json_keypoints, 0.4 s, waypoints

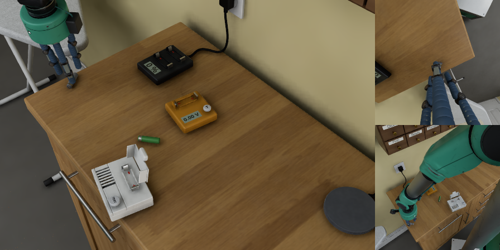R 160 557 48, 3 14 -99, -56 -82 -13, 40. Camera 567 -267 791, -9 67 -74, 99 11 -3
{"arm": {"points": [157.0, 540.2, 167.0, 177.1, 581.2, 52.1, 143.6, 532.0, 44.3]}}

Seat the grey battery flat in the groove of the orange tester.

{"arm": {"points": [162.5, 563.3, 134.4, 179.4, 588.1, 14.4, 145.4, 538.7, 14.4]}}
